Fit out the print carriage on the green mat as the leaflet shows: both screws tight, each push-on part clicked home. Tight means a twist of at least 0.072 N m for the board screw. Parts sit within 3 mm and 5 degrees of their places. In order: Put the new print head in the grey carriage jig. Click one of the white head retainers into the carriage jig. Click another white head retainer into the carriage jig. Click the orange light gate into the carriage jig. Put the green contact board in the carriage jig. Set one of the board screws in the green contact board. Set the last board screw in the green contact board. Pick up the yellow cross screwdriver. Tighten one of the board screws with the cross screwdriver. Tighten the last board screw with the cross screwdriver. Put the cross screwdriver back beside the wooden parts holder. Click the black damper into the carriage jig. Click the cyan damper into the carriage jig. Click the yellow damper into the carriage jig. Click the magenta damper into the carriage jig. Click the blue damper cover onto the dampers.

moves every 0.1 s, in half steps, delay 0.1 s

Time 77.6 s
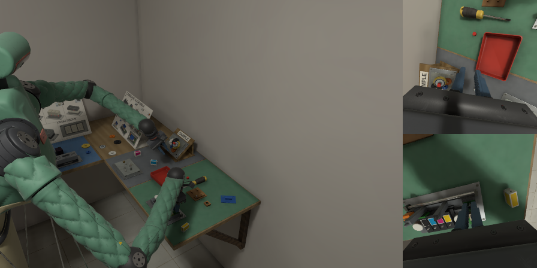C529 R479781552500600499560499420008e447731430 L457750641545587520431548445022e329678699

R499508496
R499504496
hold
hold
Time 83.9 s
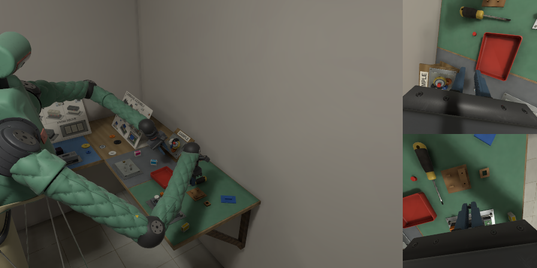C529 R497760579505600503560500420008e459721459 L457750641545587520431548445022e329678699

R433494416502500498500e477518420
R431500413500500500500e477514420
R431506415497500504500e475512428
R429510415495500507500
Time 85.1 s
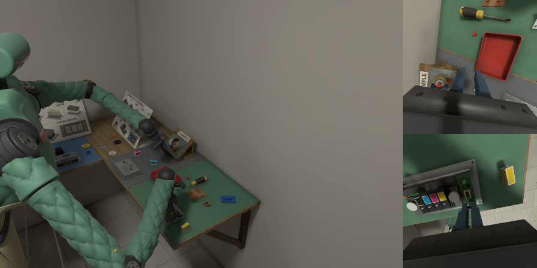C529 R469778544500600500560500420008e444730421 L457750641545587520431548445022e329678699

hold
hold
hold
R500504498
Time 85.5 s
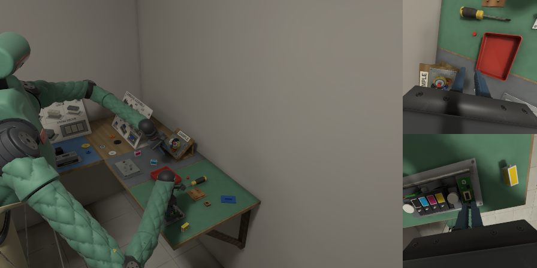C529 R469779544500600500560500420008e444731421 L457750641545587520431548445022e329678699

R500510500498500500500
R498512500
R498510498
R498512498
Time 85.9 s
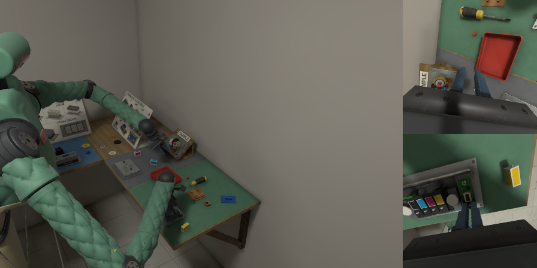C529 R469781545500600499560499420008e443731421 L457750641545587520431548445022e329678699

R498512498
hold
R498502498500500498500
hold
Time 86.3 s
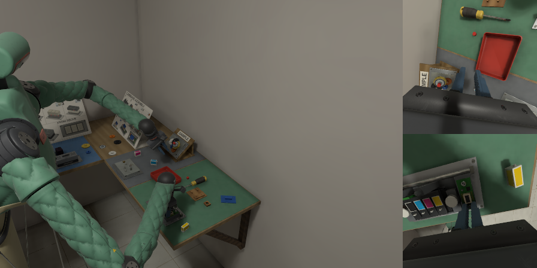C529 R469783545500600499560499420008e443731421 L457750641545587520431548445022e329678699

hold
R498498498
hold
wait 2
R498498498500500500510 L509476496487496502500
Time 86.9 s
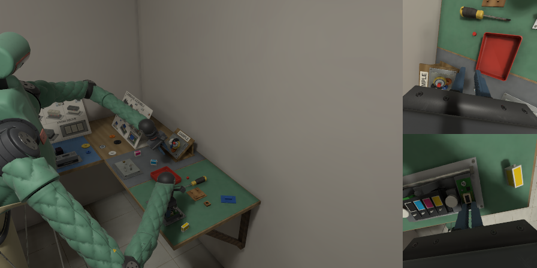C529 R469783545501600499560499420008e443732421 L457750641545587520431548445022e329678699

L523452496473490505500
L535430497458486508500
R500498498 L542418494451484511500
L546410495446482514500
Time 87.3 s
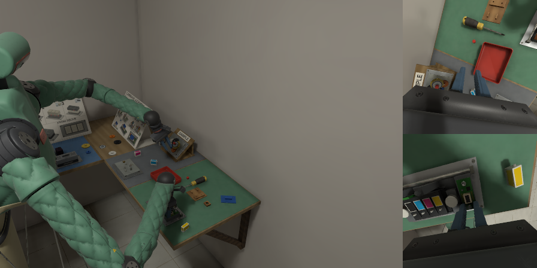C529 R469783545501600499560498420018e443732421 L463740641540592503434531431022e330675699

R498492498 L544412492446482514500
R498470498 L546412495446482516500
R500444500 L546414493448482518500
R506420511503500496500 L546416495449482521500e556496484
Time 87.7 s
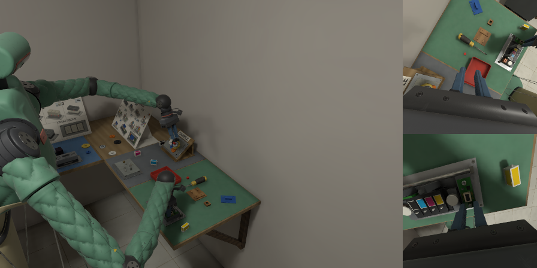C529 R469779545501600499560498420018e443731421 L472722640531591472443495418022e335672699

R515412529507500493500 L544418492449484523500
R529426561513502486500 L544418494450484525500
R538450585516502481500 L542424494452486525500
R547468603518502479500 L537434497459488521500
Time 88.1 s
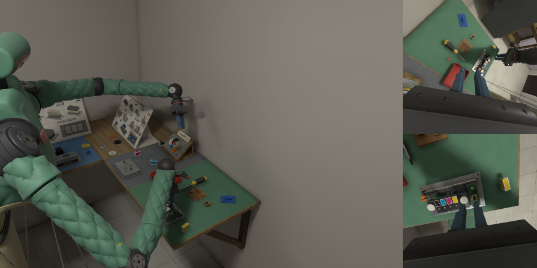C529 R473764554508600505559499420018e448728426 L482706640521580445457457421022e344671696

R548478607518502479500 L527450497468490516500
R547486605516502483500 L511472496
R547488605513502488500 L503486494495498503500
R547492605510502492500 L497494495
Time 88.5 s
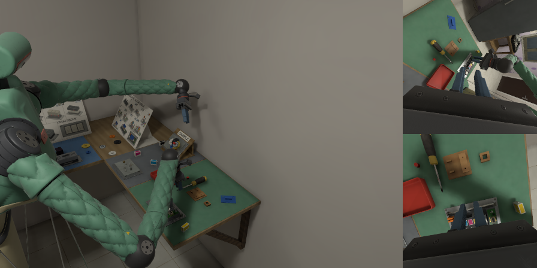C529 R483761576521597516558501419018e452728441 L487698640517571431466439428022e351672694

R545498603507502495500
R545504605502502498500
R545508603500504500500
R544514600498504502500
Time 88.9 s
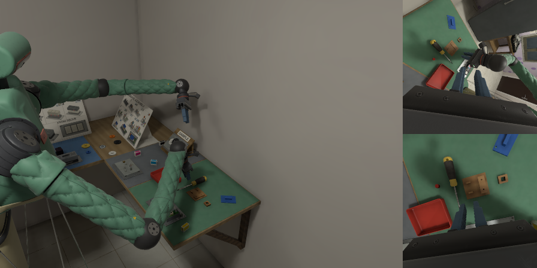C529 R493761598523596518557502418018e455727462 L487698640517571431467439428022e352672694

R541520594495502503500e500480626
R532536576495502503500e491486610
R524552556495502503500e484492591
R515558529e484500560
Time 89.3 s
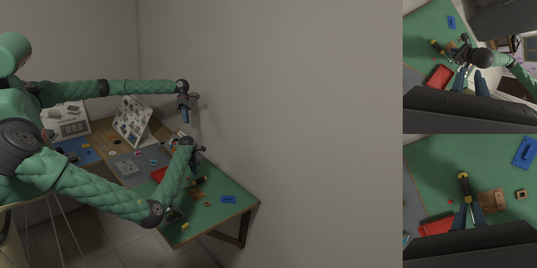C529 R501768616520597514555501417018e455724485 L487698640517571431467439428022e352672694

R506554511e484506540
R502532498e490506522
hold
R498498498
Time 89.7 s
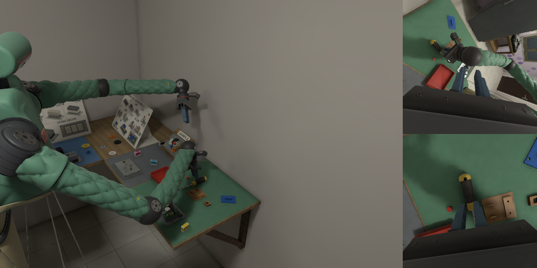C529 R503777620520597513555500417018e453725491 L487698639517571431467439428022e352672694

hold
hold
R498498498
R498498498500500500534
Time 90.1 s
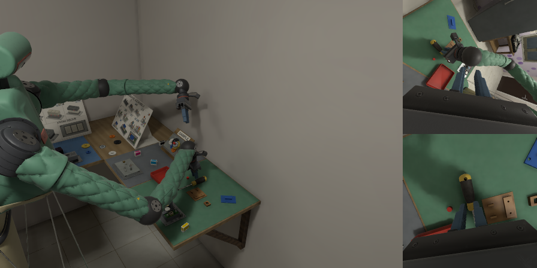C529 R502777620520597513555500417018e453725491 L487698640517571431467439428022e351672694

hold
hold
hold
hold
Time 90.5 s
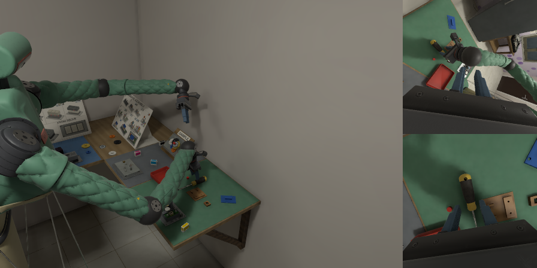C529 R502777620520597513555500417052e453725491 L487698640517571431467439428022e352672694

hold
R499506496
R497524495
R497538495
R498540498
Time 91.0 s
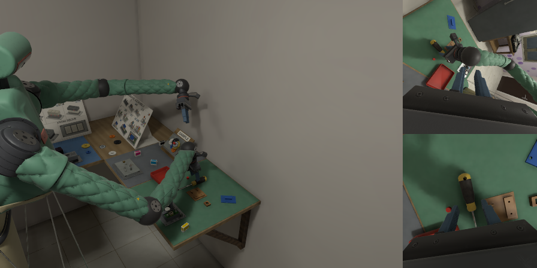C529 R502779619520597513555500417052e452725491 L487698640517571431467439428022e352672694

R498538498
R498534498
R499526496
R498510498500500498500
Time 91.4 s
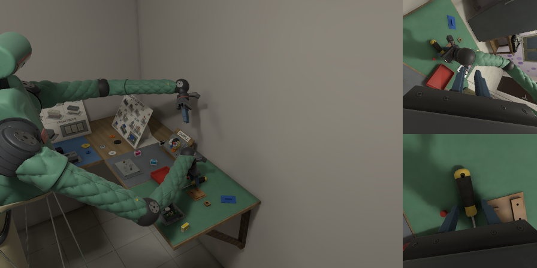C529 R502788619520597513555500417052e450728491 L487698640517571431467439428022e352672694

hold
hold
hold
R498498498500500500460 L499498496500500500532
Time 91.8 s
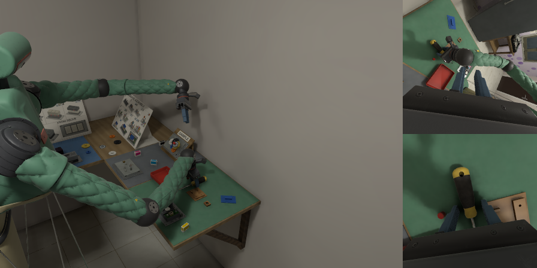C529 R502790619521597513555499417052e450728491 L487698639517571431467439428022e352672694

R498498498500500500460
R498498498500500502460
R498498498502500502460
R500498498502500500472 L498496498
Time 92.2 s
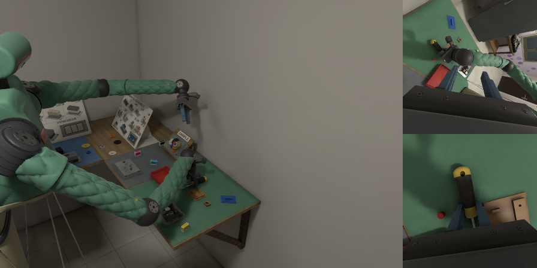C529 R502790619520597512555499417027e450728492 L487698639517571431467439428054e352672694

hold
R498482498
R498454498
R500424498
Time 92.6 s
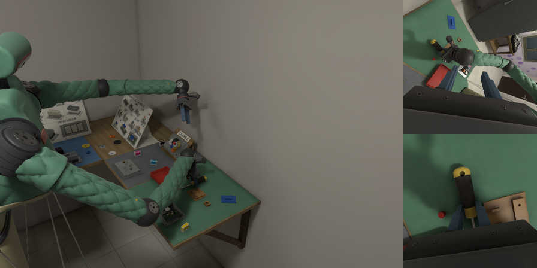C529 R502788619520597513555500417027e450728491 L487698640517571431467439428054e352672694

R500404498
R498396498e517472516
R498392498
R499394494500498500500
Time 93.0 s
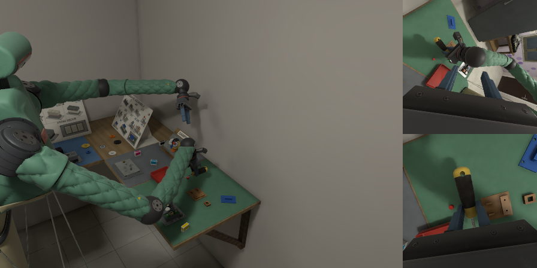C529 R502769619521597514555500417027e454723490 L487698639517571431467439428054e351672694

R502398488500496498500
R508406471505490493500 L505500483
R517420444513478486500 L514506458
R527440416518470481500 L524514429
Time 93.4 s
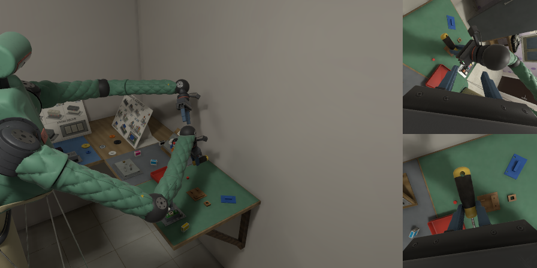C529 R503749616524596517559500420027e459717486 L488698638517571431467439429054e352672693

R530458400519466477500e512504376 L534518409
R531470394515464476500 L538522399
R529476394509462477500 L538524397
R529478396505464476500 L536526401
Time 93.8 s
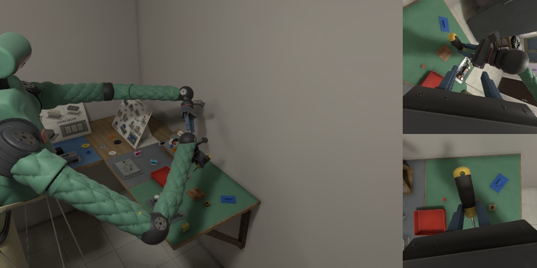C529 R510741596532588534577497437027e463717459 L495703620517571432467439428054e361676689

R526484397502466478500 L537524403e568516454
R527488395502466478500 L535524403
R529490392507464477500 L538522397
R527494393513464476500 L538524397
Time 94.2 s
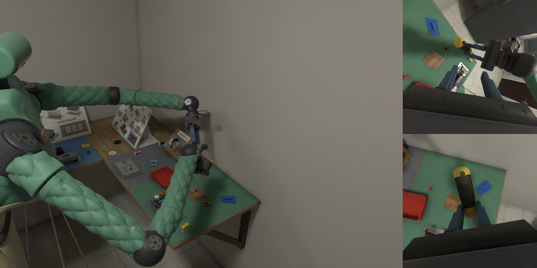C529 R515738574536582545589484458027e463712432 L503709600517571431467439428054e372678681

R526496397521464476500 L536522399
R526498399529464475500 L536524399
R525500401538464475500 L536524399
R520498416537468477500 L537524403
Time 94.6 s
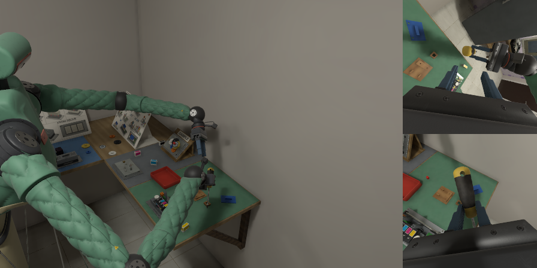C529 R521738553535566566594473478027e454706403 L511714578517571432467439428054e385682671

R517496432532474480500 L535524405
R510496457521484486500e491470464 L533520417
L526516432
R498496500502500498500 L515510456
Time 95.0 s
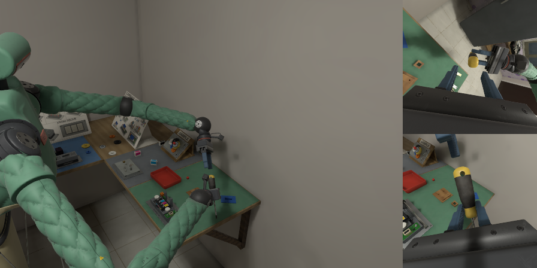C529 R525738541530548583592464487027e447698385 L519720559517571432467439428054e396685659

L504502480
hold
hold
hold
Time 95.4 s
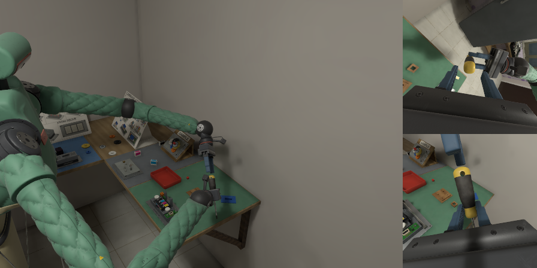C529 R525738541531547583592464486027e447698385 L520721555517571431467439428054e399685654

hold
L498498502
R495496503 L497498506
R493496505
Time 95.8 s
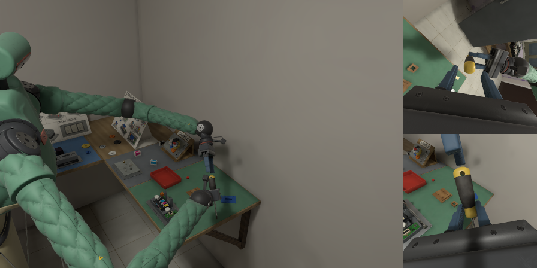C529 R525738540531547583592464486027e447698384 L520721555517571432467439428054e399685654

L495496505
hold
hold
L501512482502502500500
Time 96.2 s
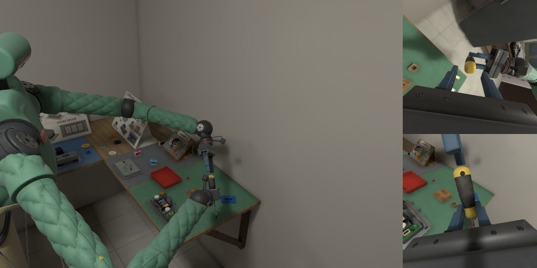C529 R525738541531547583592464486027e447698385 L520721556517571432467439428054e399685655

L505528466502502502500
L506538456
L508538461
L505536464
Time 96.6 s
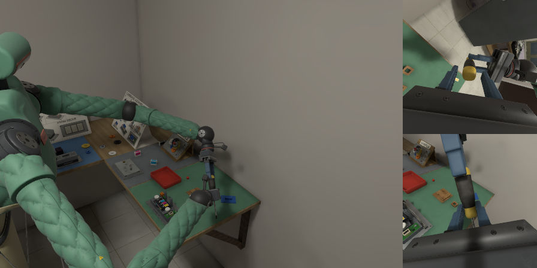C529 R525739541531547583592464486027e447698385 L522727549516571432467439428054e402688650

L502532468
L500518482
hold
hold
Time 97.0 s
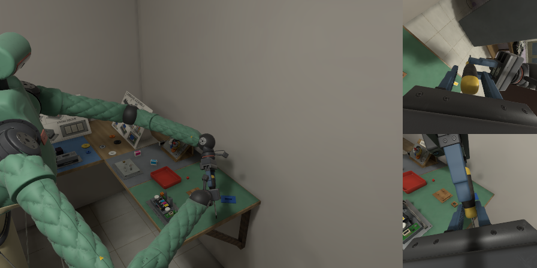C529 R525738541531547583592464486027e447698385 L523733544516571432467439428054e404691645

hold
hold
L498496500
hold
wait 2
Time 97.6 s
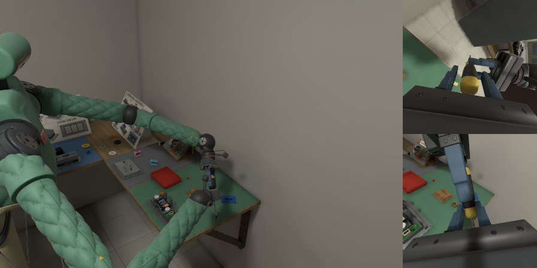C529 R525738541531547583592464486027e447698385 L523733543516571432467439428054e404691645

L496494501500500500460
L496494501500500500460
L498496500500500500460
L498498500500500500460
L496496499500500500471
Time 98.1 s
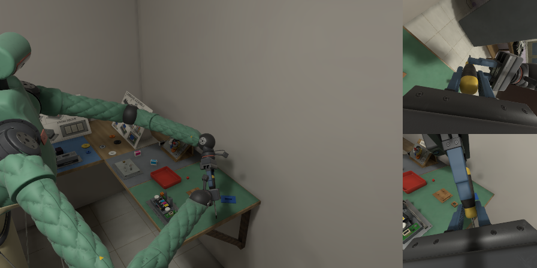C529 R525738541531547583592464486027e447698385 L523733544516572432467439428029e404691645

hold
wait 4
R496496501500500498525
hold
hold
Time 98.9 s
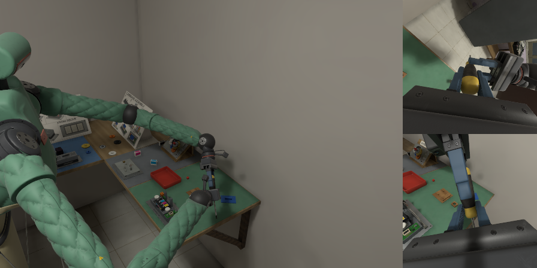C529 R525738541531547583592464486027e447698385 L523733543516572432467439428029e404690645

R497498504
hold
hold
R492490490
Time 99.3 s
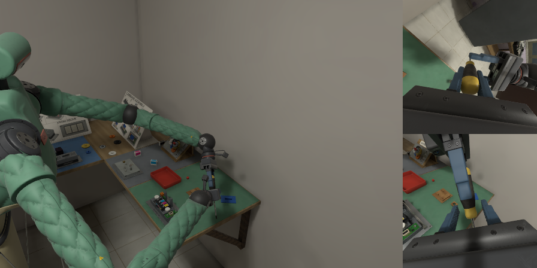C529 R525739541531547583592464486052e447698385 L523733543516572432467439428029e404691645

R485478473
R477466449 L485492501506498503500
R470456435 L464486505515492509500
R470458433 L438482512525484517500
